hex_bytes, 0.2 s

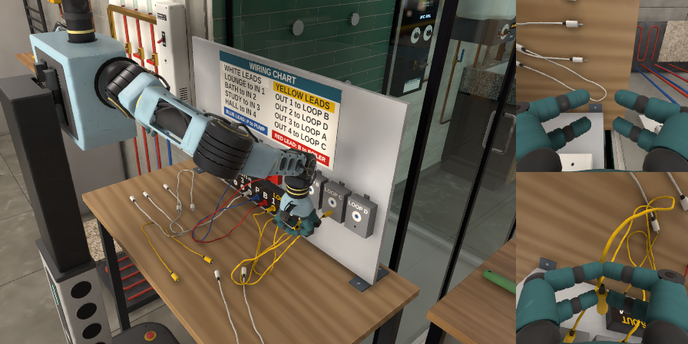R 109 703 920, 1 100 3, -88 0 47, 0, tips 19 -4 108, 19 6 108, -19 11 107, -19 -11 107. L -396 679 1510, 3 100 3, -62 0 79, 24, tips 19 20 109, 19 -20 109, -19 -20 109, -19 20 109. Base. Camera 884, 0 49 87, 100 -1 0

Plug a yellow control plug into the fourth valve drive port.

78D5557D481480BA94FFF8008008008008008008008008008008008007FE7FC7FF800800800C99800800800800800800800800800800800800800800800
